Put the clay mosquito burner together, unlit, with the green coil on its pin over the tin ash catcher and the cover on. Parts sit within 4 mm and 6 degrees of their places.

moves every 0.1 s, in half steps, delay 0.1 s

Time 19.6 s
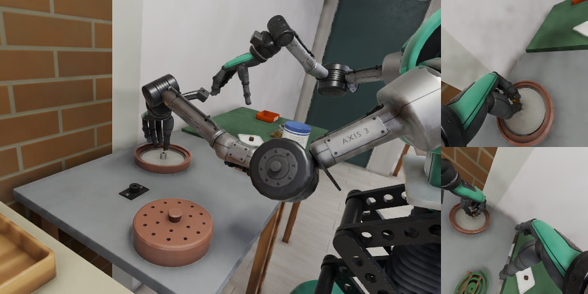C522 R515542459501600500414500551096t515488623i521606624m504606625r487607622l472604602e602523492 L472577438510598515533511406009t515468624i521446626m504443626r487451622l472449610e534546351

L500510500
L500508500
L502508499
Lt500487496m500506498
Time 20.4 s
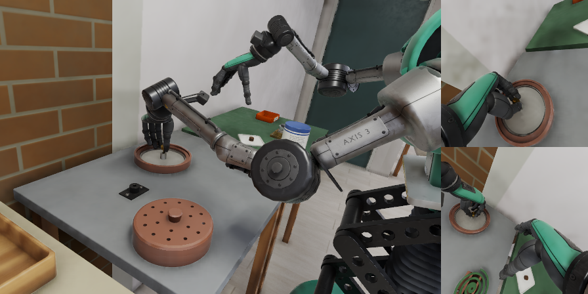C522 R516542458501600501414500551096t515488623i521606624m504606625r487607622l472604602e602523492 L472578438510598516534512407008t515467624i522446626m503443626r487451622l472449610e534546351

L500502500t500485495i499510496
L500496500498500501500
L502494499491500504500
L503494501486500509500t500487496i498508497m501507497
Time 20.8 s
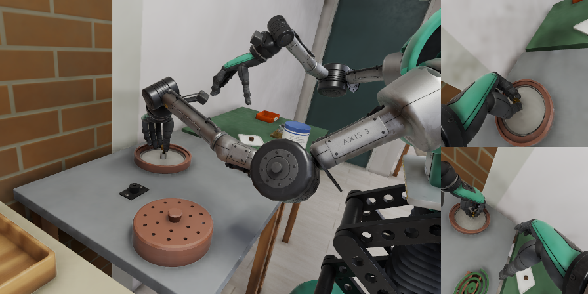C522 R515542459501600500414500551096t515488623i521606624m504606625r487607622l472604602e602523492 L472578438509599514533511406007t515467624i522447626m504443626r487451622l472449610e534546351

Lt500489497i498506498m501506497
L500496500496500502500i499506498
hold
L500500500
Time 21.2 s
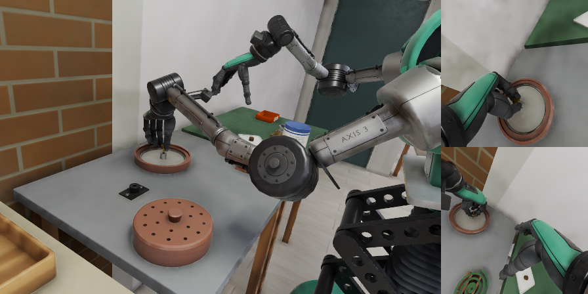C522 R515542459501600500414500551096t515488623i521606624m504606625r487607622l472604602e602523492 L472577438506599508533506406008t515468624i521446626m504443626r487451622l472449610e533545351

hold
hold
L502502499
L503506501
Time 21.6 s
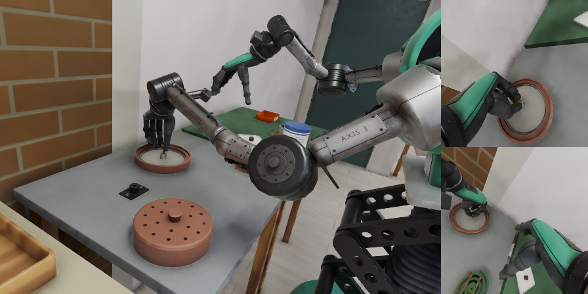C522 R515542459501600500414500551096t515488623i521606624m504606625r487607622l472604602e602523492 L472578438506599508533506406008t515468624i522447626m504443626r487451622l472449610e534545351

L501506502
L500506500
L500504500
hold
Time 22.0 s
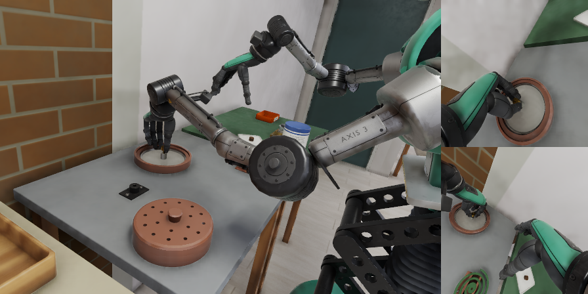C522 R515542459501600500414500551096t515488623i521606624m504606625r487607622l472604602e602523492 L473579438506599508533506406008t515468624i522447626m504443626r487451622l472449610e534546351

hold
hold
L500504500
L500510500
L502512499
